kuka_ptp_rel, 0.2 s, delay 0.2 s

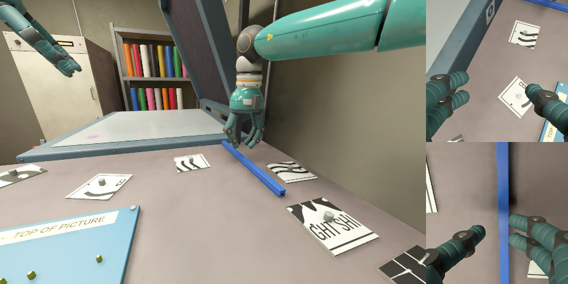R joints 91 30 -67 57 -99 87 -65, 604 -84 68, 6 2 -100, 34 -94 0, 24, tips 0 -21 146, 12 20 147, -12 20 147. L joints 62 70 -17 94 -87 89 -110, 542 294 255, 37 -42 -83, -80 -60 -5, 60, tips 0 39 145, 12 -38 147, -12 -38 146. Torso joints 474. Base. Head 0 20. Camera 201 0 216, 94 0 -34, 0 -100 0

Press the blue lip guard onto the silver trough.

R: PTP_REL {A1 -0.91, A2 -0.41, A3 -0.39, A4 -0.50, A5 -0.44, A6 -1.11, A7 -0.26}
L: PTP_REL {A1 -0.04, A2 0.02, A3 0.02, A4 0.06, A5 0.01, A6 -0.01, A7 0.03}
L: GRIP(60.2)
